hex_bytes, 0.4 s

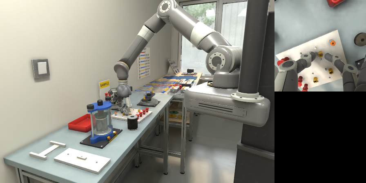R -94 363 1050, -1 100 2, -60 -2 80, 24, tips 0 -25 176, 30 125 157, 0 22 178, -30 123 159. Base. Camera 1257, -1 22 98, 100 3 0

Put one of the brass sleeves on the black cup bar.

8017FF848800800800DAD8008237FE8008008008007E6807800800800800800800
